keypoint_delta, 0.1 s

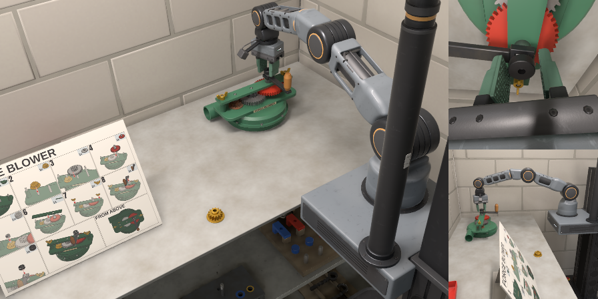R 84 856 1498, 1 100 0, -73 1 68, 37. Base. Camera 1015, -4 62 78, 100 7 0

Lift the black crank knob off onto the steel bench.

R500499500479501485521500514 B500500500
